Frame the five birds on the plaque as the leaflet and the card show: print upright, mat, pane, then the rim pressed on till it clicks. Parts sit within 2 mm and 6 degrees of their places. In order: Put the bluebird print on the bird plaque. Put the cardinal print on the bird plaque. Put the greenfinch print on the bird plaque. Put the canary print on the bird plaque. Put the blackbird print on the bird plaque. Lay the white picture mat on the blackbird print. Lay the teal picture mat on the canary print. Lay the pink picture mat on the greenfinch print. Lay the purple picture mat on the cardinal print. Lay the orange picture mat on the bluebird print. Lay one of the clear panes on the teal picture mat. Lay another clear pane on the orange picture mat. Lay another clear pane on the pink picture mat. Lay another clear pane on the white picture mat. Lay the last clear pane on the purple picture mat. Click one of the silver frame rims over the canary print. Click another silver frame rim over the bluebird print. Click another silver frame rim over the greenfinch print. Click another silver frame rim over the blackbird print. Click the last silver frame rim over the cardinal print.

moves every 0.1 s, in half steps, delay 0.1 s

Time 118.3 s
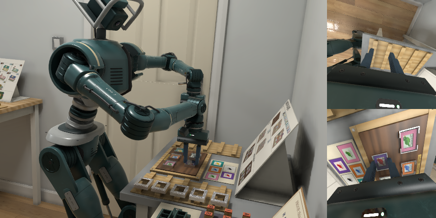C513 R535618531501600500405501531033e486565473 L539600616499600500596501471043e509537684

R500500500502500500510
hold
hold
hold
hold
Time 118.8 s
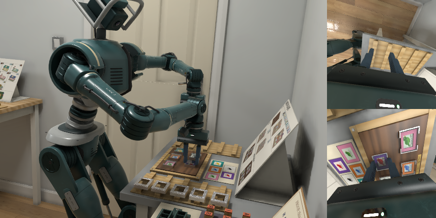C513 R535618531501600501405500531033e486565473 L539600616499600500596501471043e509537684

hold
hold
hold
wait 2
R500484500500500500523
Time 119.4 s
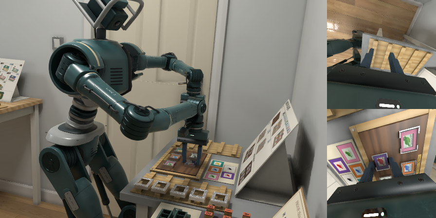C513 R535618531501600501405500531043e486565473 L539600616499600500596501471043e509537684

R500470498
R493468492500494500500
R485476485498484500500
R476484473498474500500
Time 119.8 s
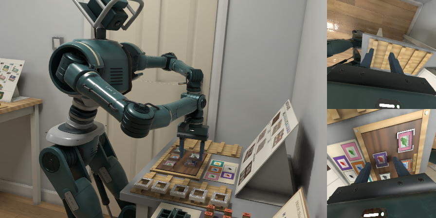C513 R534613530501600501404501528066e486563472 L539600616499600500596501471043e509537684

R470490464500466502500
R465496458500462502500
R463498458500460500500
R463500460500460500500
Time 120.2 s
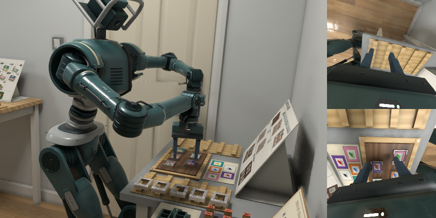C513 R528611522501600500400501502066e481561464 L539600616499600500596501471043e509537684

R463500460500462500500
R465500460500462502500
R465500460500462502500
R465500460500462500500
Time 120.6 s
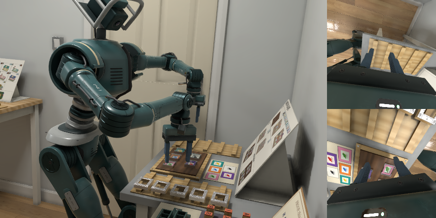C513 R520611514501600500404501474066e473559456 L539600616499600500596501471043e509537684

R463500460500462500500
R463500460500462502500
R463500460500460502500
R465500460500460500500
